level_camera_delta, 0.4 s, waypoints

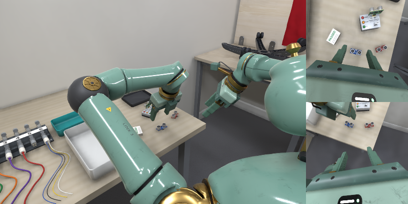R 181 399 629, -52 82 24, 34 -5 94, 60. L 9 448 674, -24 92 32, 81 1 58, 60. Camera 514, -2 50 86, 100 4 0

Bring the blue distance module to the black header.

R498509500494509503500 L500500500
